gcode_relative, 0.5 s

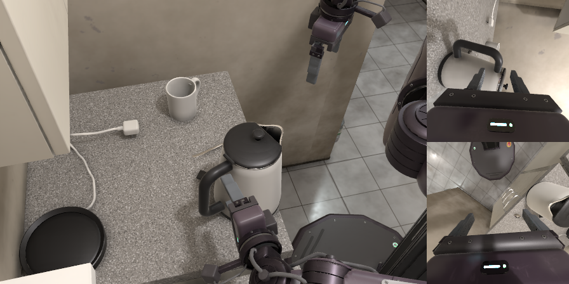R 305 37 267, 0 0 -100, 0 100 0, 110. L 326 389 194, 75 -61 -25, 24 -9 97, 57. Camera 129 758 865, 34 -53 -78, -85 -53 0

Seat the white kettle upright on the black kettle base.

T2 G91 G1 X16.6 Y-14.2 Z-5.5
